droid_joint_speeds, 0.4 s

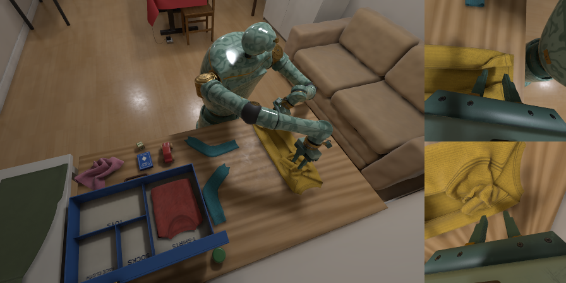R joints 124 2 -111 51 -116 110 -60, 690 -89 862, 12 -26 -96, 94 -30 19, 35. L joints 78 27 -55 124 129 -115 11, 403 21 832, -23 -45 -87, -90 45 0, 33. Torso joints 136. Base. Camera 764 -688 1677, -42 35 -84, 59 81 4

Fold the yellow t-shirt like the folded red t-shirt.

[0.00, 0.00, 0.00, -0.01, 0.00, 0.00, -0.01, 0.68, 0.00, 0.00, 0.00, -0.01, 0.00, 0.00, 0.00, 0.70, 0.000, 0.087, 0.164, -0.330]
